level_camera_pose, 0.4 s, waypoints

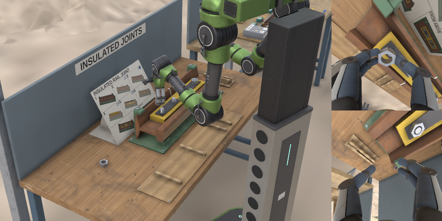R 249 1164 2419, -19 95 24, -87 -5 -49, 49, tips 0 -34 146, 12 33 147, -12 32 146. L -32 1222 2011, 1 100 -5, -21 5 98, 31, tips 0 24 145, 12 -23 146, -12 -24 146. Base. Camera 1415, 0 54 84, 100 0 0
R562791855481595524413495451049t500500500i500500500m500500500 L492805753501600495479505598031t500500500i500500500m500500500 B500500500

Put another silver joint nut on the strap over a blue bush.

R562791855481595524413495451050 L495811757501600497484503599016t500488496i500511496m500511497
